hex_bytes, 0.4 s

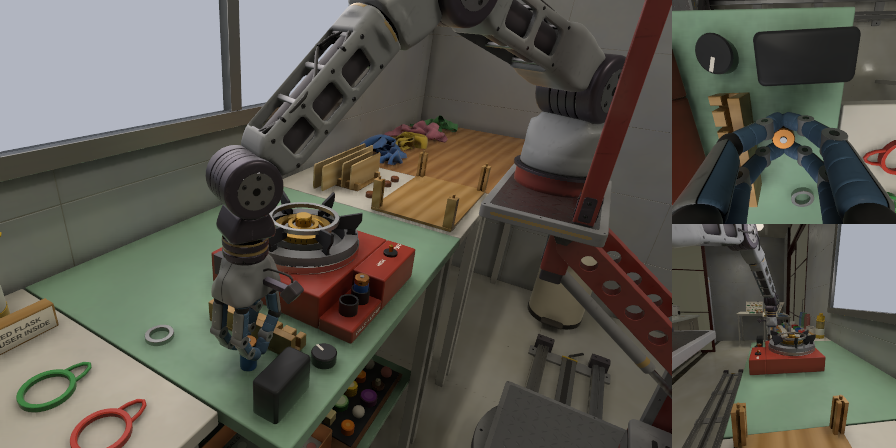R -101 442 504, 0 100 -1, -51 -1 -86, 0, tips 19 -6 146, 18 5 147, -18 5 146, -18 -6 146. Base. Camera 486, 3 43 90, 100 -6 0

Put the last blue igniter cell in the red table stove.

8197C76AB800800800FFF800800800800800800800800800800800800800800800
